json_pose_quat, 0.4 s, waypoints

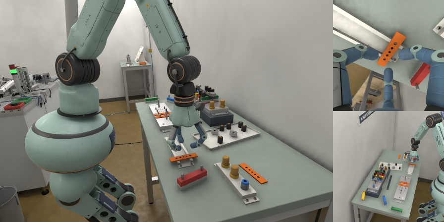R 296 -282 51, -1 1 -100, 3 -100 -1, 38, tips 0 -27 133, 24 14 133, -23 13 133. Base. Camera 116 -816 390, 21 91 -35, 97 -24 -4
{"arm": {"position": [0.296, -0.282, 0.051], "rotation": [0.007, -1.000, -0.015, 0.003], "gripper": 0.038, "thumb": [0.000, -0.027, 0.133], "index": [0.024, 0.014, 0.133], "middle": [-0.023, 0.013, 0.133]}, "base": [0.000, 0.000, 0.000]}

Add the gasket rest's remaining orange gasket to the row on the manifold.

{"arm": {"position": [0.296, -0.294, 0.025], "rotation": [0.001, -1.000, -0.016, 0.003], "middle": [-0.023, 0.013, 0.132]}}
